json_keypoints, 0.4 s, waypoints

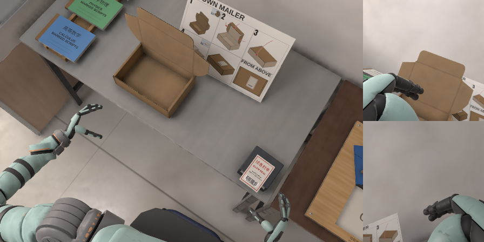R 317 -165 244, 63 75 -19, 76 -55 35, 81, tips 13 -10 103, 18 89 104, 3 90 105. L 302 427 209, 54 -79 -28, -84 -49 -23, 81, tips 13 10 103, 18 -89 104, 3 -89 105. Base. Camera 93 -9 1318, 29 17 -94, 48 -88 -1
{"right": {"points": [241.7, -255.6, 266.2, 279.3, -137.6, 226.3, 355.6, -192.9, 261.3], "thumb": [12.6, -10.3, 103.3], "index": [17.8, 89.0, 104.3], "middle": [3.4, 89.6, 105.3]}, "left": {"points": [237.5, 522.1, 242.9, 260.1, 402.4, 197.3, 344.6, 451.9, 220.0], "thumb": [12.7, 10.2, 103.3], "index": [17.8, -89.0, 104.3], "middle": [3.4, -89.4, 105.3]}, "base": [0.0, 0.0, 0.000]}

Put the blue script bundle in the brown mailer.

{"right": {"points": [242.5, -252.3, 267.0, 280.1, -134.4, 226.6, 356.5, -189.7, 261.7]}, "left": {"points": [238.6, 525.1, 241.6, 261.1, 405.3, 196.2, 345.7, 454.9, 218.8]}, "base": [10.9, 62.9, -0.018]}
